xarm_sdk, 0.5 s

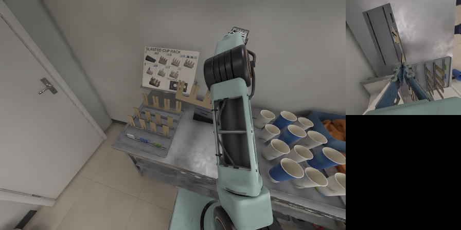R 634 102 1159, 0 14 -99, -100 1 0, 3. Base. Head 17 47. Camera -3 159 1571, 65 20 -73, 29 -96 0
arm.set_servo_cartesian([633.7, 102.3, 1158.9, 179.8, 7.8, -90.5])
arm.set_gripper_position(20)
base.move(0.0, 0.0, 0.0)
head.move(17.0, 46.9)

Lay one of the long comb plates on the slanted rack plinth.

arm.set_servo_cartesian([661.7, -29.6, 1107.2, 179.9, 10.9, -90.0])
arm.set_gripper_position(0)
base.move(-0.2, 0.1, 0.0)
